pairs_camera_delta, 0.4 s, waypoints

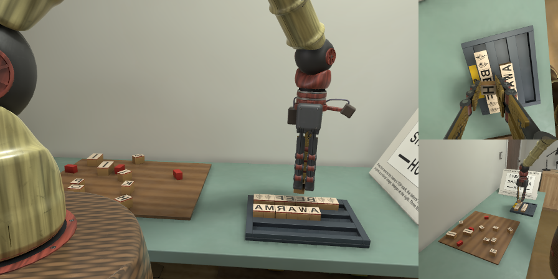R 222 90 863, -1 97 25, -31 23 -92, 33. Base. Camera 386, 0 -97 -25

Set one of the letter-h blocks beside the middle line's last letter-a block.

position x=+44 y=+24 z=-54 rotation rx=-0.6 ry=-9.9 rz=-2.6 grip=-9 | base forward=+1 left=+0 turn_left=+0.0
